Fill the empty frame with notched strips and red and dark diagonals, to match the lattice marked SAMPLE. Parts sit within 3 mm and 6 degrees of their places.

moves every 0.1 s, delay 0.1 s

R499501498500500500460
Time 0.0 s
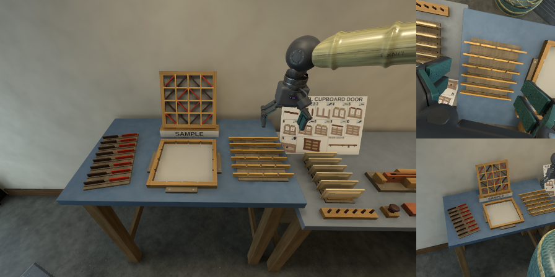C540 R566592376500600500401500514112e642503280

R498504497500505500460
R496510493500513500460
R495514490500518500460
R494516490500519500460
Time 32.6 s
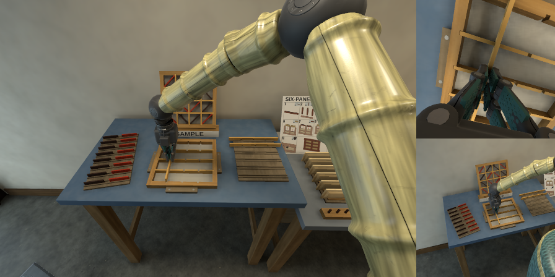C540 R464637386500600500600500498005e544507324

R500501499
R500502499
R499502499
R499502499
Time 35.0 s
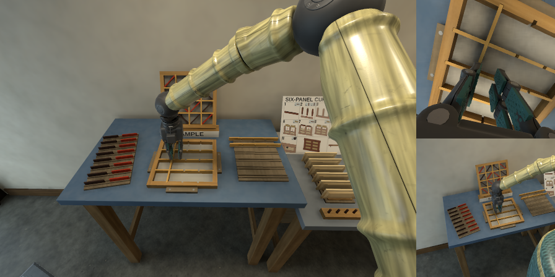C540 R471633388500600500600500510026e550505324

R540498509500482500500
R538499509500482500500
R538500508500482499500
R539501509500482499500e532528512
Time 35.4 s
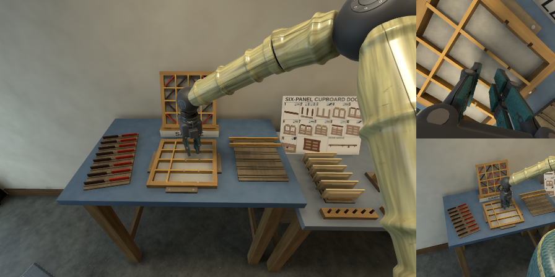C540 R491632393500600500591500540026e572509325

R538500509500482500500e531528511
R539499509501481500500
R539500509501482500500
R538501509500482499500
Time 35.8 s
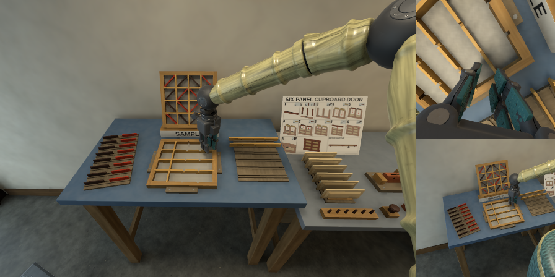C540 R508632397499600500577500564026e588512324

R538501509500482499500
R538500509500482500500
R539499508500482500500
R540500508500482499500
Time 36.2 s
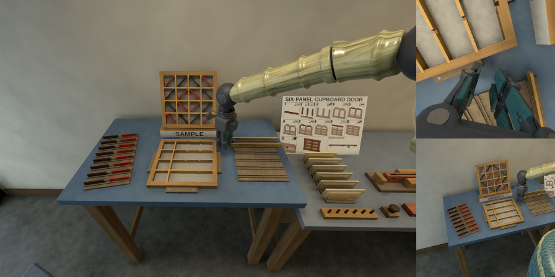C540 R525632401499600500556501583026e603517321

R538501509501482499500
R537500509501482500500e517528506
R538499509500482500500
R539500509500482499500
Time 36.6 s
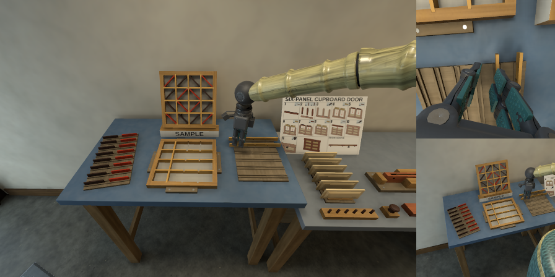C540 R542632405499600500531500595026e616522317

R538501509500482499500
R534502508500484500500
R527502506501487500500
R520503504501491499500
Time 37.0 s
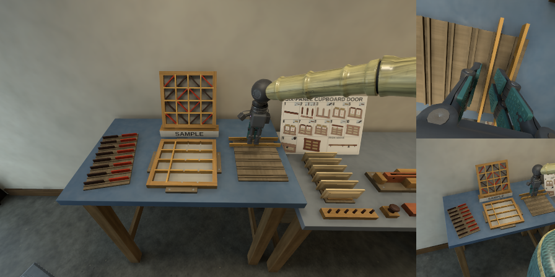C540 R557633409499600500507500600026e625527314

R511503502500495499500
R504502500500498499500
R500500499
hold
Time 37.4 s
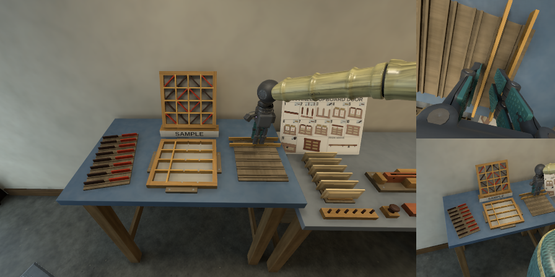C540 R560634409500600500502500600026e627528313

hold
hold
R496511500
R494521500
R495520500500499500500
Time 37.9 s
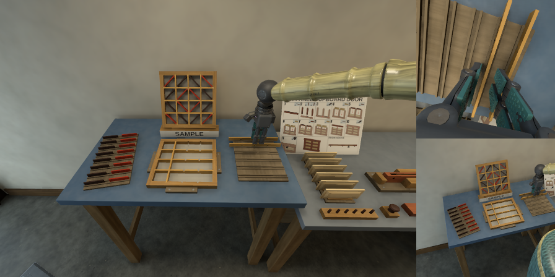C540 R560635410500600500502500600026e626529314

R498510500
hold
hold
R499500499500500500474
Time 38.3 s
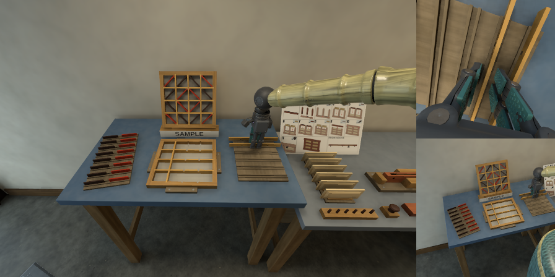C540 R559641410500600500501500600026e625532316

hold
R500500499
hold
R500498499
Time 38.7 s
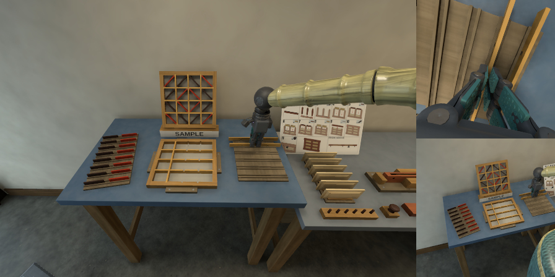C540 R559641410500600500501500600005e625532316

R499490499
R497481498500502500500
R486481494500508500500
R474487490500514499500
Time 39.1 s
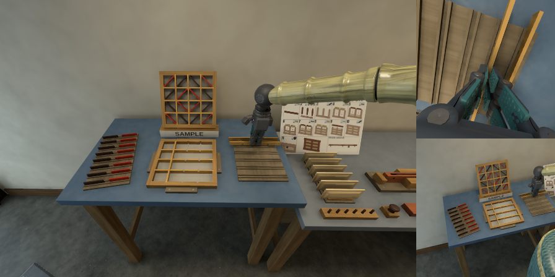C540 R558636409499600500504500600005e625528315

R467493489500517499500
R466497489500518500500e468503521
R467499488500518500500
R467499488500518500500
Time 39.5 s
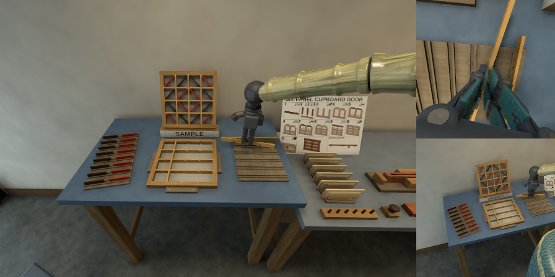C540 R544633405500600500529500596005e615521317

R467500488500519500500
R467500488500518500500
R467500488500518500500
R467500488500518500500
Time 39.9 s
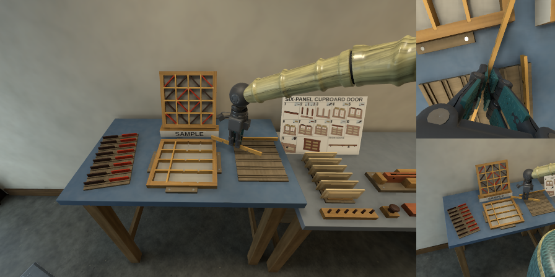C540 R532633401500600500552500585005e607518319

R467499488500518501500
R467499488500518500500
R467500488500518500500
R466501488500518500500
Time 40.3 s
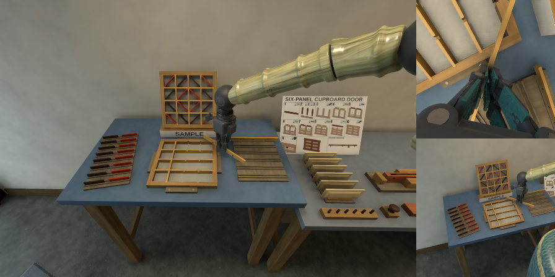C540 R515633396500600500576500565005e593512322

R467500488500518500500e467509515
R467499488500518500500e467509514
R467499488500518501500e468511514
R467500488500518501500e468512513
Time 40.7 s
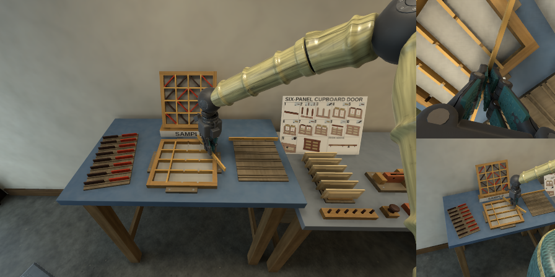C540 R501633391500600499591500541005e579507323

R467500488500518500500e468513513
R467500488500517500500
R468502489500517500500
R471503489500516500500
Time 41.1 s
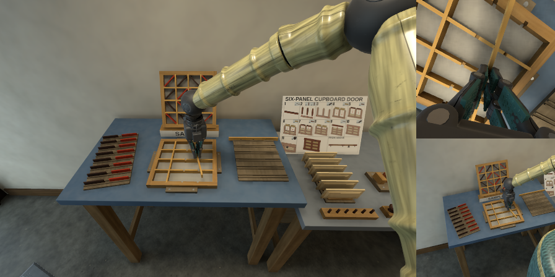C540 R487633386500600499599500515005e565503322

R477504491501512500500
R484505494501508500500
R492504496500504501500
hold
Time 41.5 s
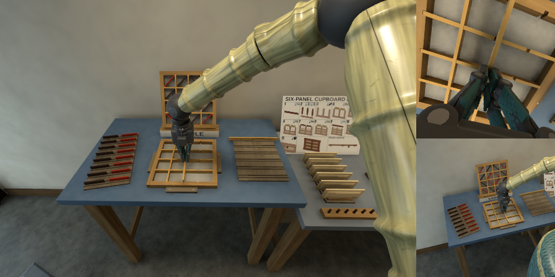C540 R479635384500600500600500499005e557502322

R500500499500500500500
hold
R499500500
R500501504
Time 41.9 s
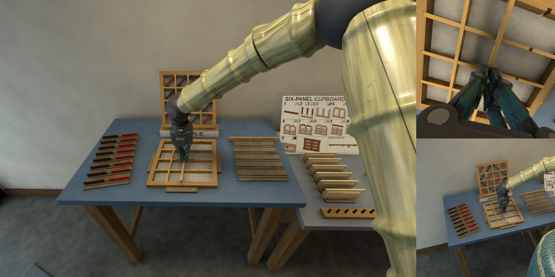C540 R479635383500600500600500499005e557502322

R500502508
R499503506
R499503502
R499502499501501500500
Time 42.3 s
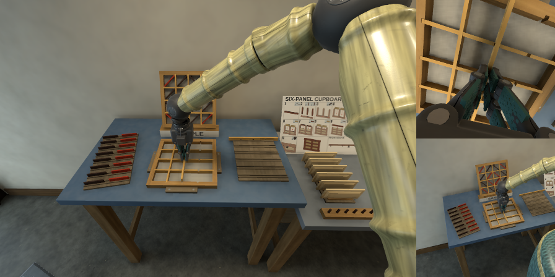C540 R479636386500600499600500499005e557504324

R500502498
hold
R500501499
R499502500
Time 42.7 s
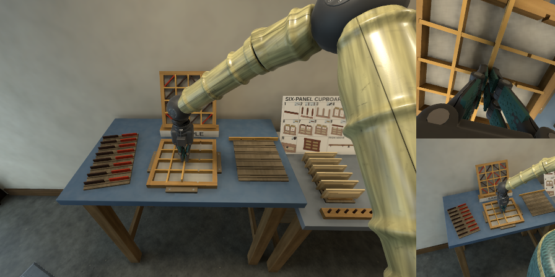C540 R479637386500600500600500498005e557504324

R499503500
R499505499
R499506498
R499505498
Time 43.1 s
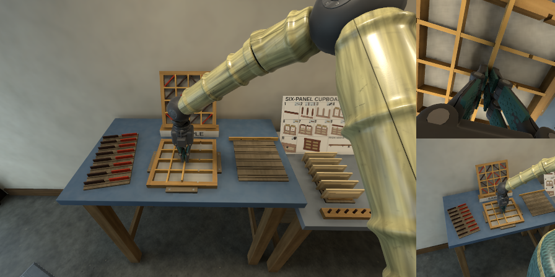C540 R479639386500600500600500498005e556505324

R499504499
R499505499
R499506499
hold
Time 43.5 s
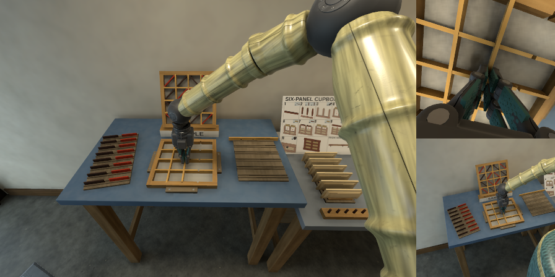C540 R479641386500600500600500498005e556507325

hold
hold
R499500499500500500510
R499500499500500500508
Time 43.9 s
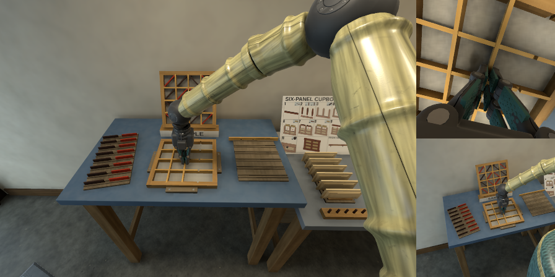C540 R479641386500600500600500498009e556507325

hold
hold
R500498499500500500512
R500490499500499500500
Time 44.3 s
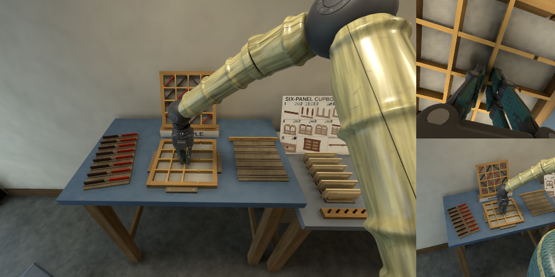C540 R479641386500600500600500498015e556507325

R503482500500497500500e508512508
R514481505501492500500
R525485510501486500500
R532491513500483500500
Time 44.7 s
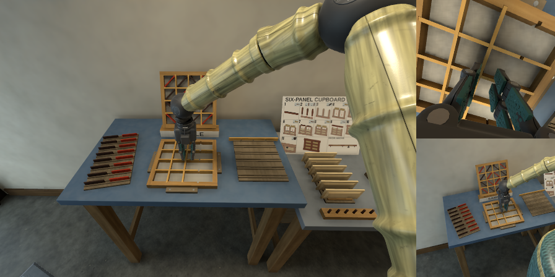C540 R485634389500600501599500510026e564504323

R533496514500482500500
R532499513500482499500
R531499513500482499500
R532500513500482500500
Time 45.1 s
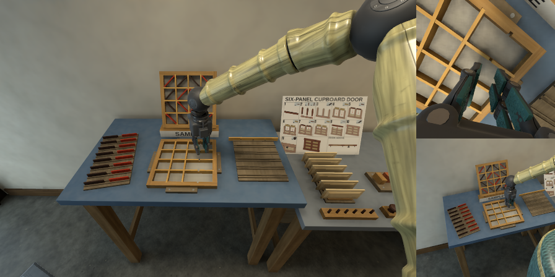C540 R499632395500600500593500537026e579509324

R533501513500482500500
R533500514500482500500
R532500513501482500500e520531511
R532500513501482499500
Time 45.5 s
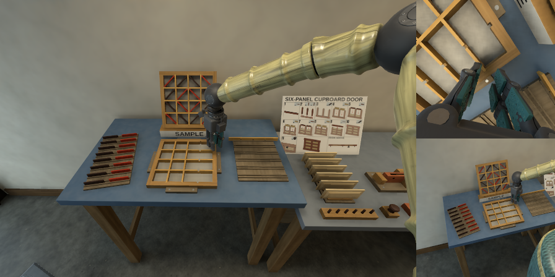C540 R512633400499600499581501558026e589513324

R531499513501482499500
R531500513500482500500
R532501513500482500500
R532501513500483500500
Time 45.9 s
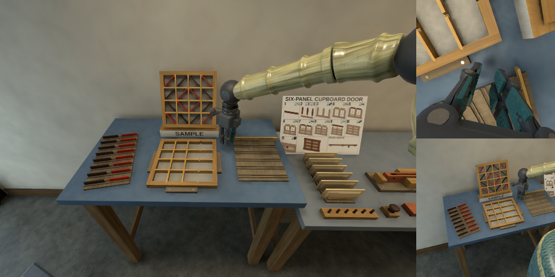C540 R528632407499600500559501581026e603519322

R532500513501483499500
R532500513501482499500
R532500513500482500500
R532500514500482500500
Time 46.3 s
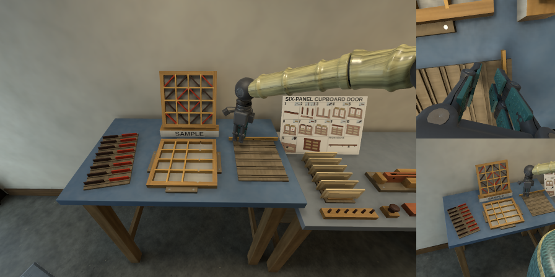C540 R543632413499600500535500594026e613525321

R532501513500482499500
R530501512501483499500
R527501511501485500500
R522502509500488500500
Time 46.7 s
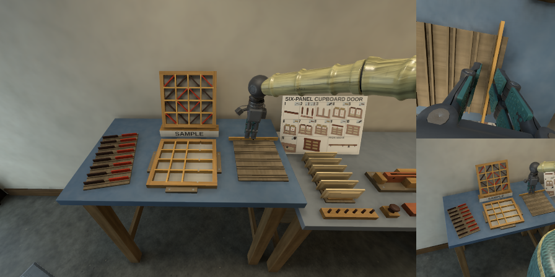C540 R556633419499600500509500600026e620531319

R515504506500492499500
R507502502501496499500
R501500499
hold
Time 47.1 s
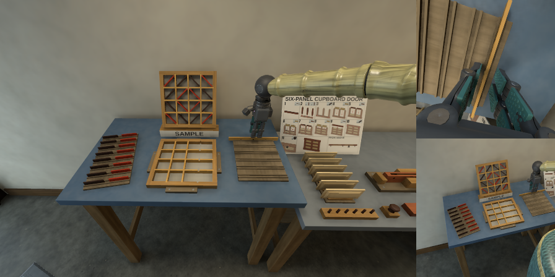C540 R560634421500600500501500600026e622533318

hold
R497511500
R495520500e480526522
R496519500
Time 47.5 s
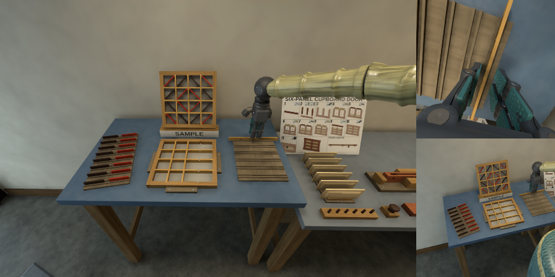C540 R559638421500600500502500600026e621534320

R498510500
R499503499
hold
R499500499500500500474
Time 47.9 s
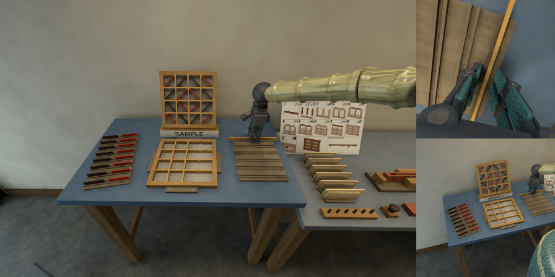C540 R559641421500600500502500600026e620535321

hold
hold
hold
R499498499
R499489499
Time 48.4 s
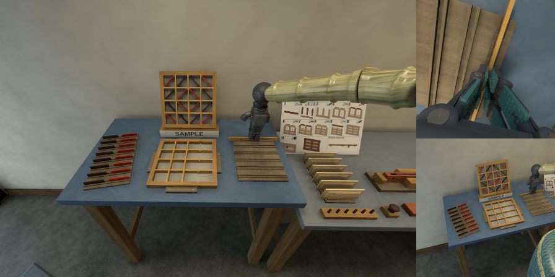C540 R559641421500600500502500600006e620535321

R498481497500501500500
R492481490500508500500
R485487482500515499500
R480493479500517499500
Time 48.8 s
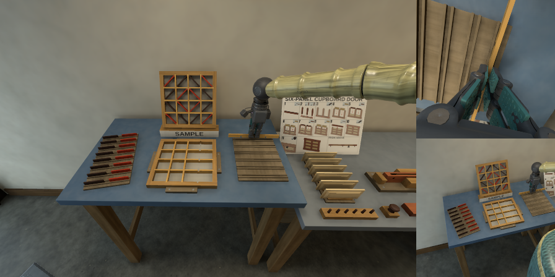C540 R557635418500600500510500600006e620530318

R479496479499518500500
R480499480499518500500
R479500481500519500500
R477500481500518500500
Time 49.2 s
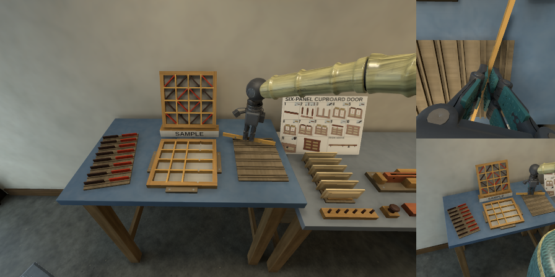C540 R548633410500600500537500593006e617523317

R476499481500518500500
R476500482499518500500
R475499483500518500500
R474500483500518500500
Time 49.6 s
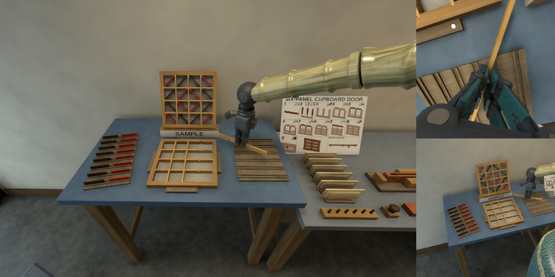C540 R539633403500600500558500581006e612519318

R473500483500518500500e473505516
R472499484500518500500e472505516
R471499484500518500500e472506516
R471500485500518500500e472507516
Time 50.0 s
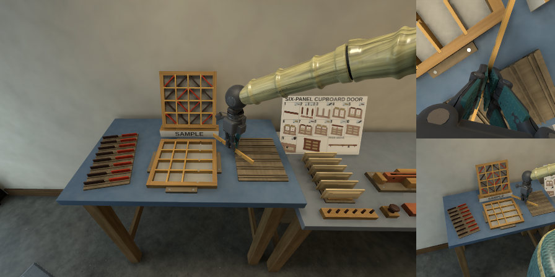C540 R526633395500600500581500559006e601511319

R470500485500518501500e471508516
R469500486500518500500
R469500486500518500500
R467500486500518500500
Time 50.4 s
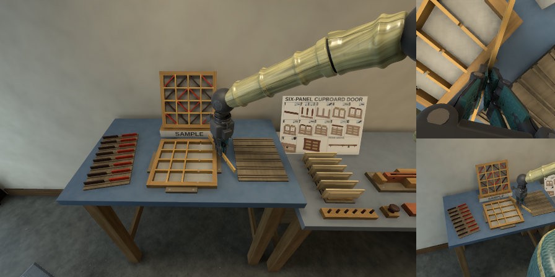C540 R513633390500600500594500535006e588505319

R467501487500518500500
R468502489500517500500
R470503490500515501500
R477505492500512501500
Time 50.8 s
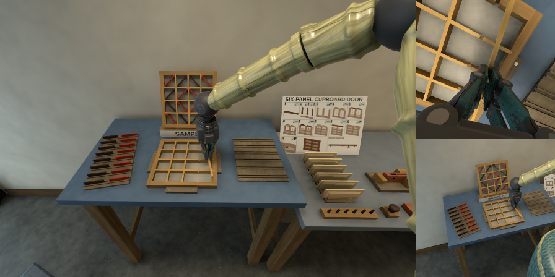C540 R501634385501600500599499511006e578502320

R484506494500508500500
R492504497500504500500
R497501498
hold
